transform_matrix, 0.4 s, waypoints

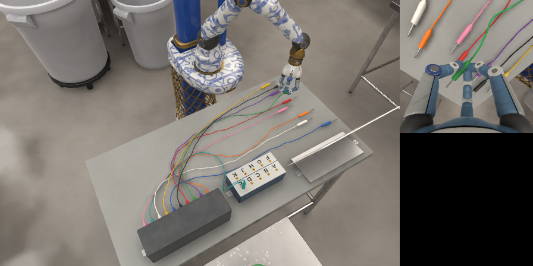R 425 229 956, 17 -18 -97, -97 -19 -14, 5, tips 0 -15 146, 6 7 144, -6 6 143. Base. Camera 1080 -560 2007, -51 24 -83, 47 88 -4
matrix: 0.157 -0.973 0.169 0.425 -0.966 -0.188 -0.180 0.229 0.207 -0.135 -0.969 0.956; gripper: 0.005; thumb: 0.000 -0.015 0.146; index: 0.006 0.007 0.144; middle: -0.006 0.006 0.143
base: 0.000 0.000 0.000

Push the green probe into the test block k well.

matrix: 0.218 -0.922 0.320 0.481 -0.812 -0.353 -0.464 0.130 0.541 -0.158 -0.826 1.019; gripper: 0.008; thumb: 0.000 0.008 0.132; index: -0.008 -0.011 0.130; middle: 0.007 -0.012 0.130
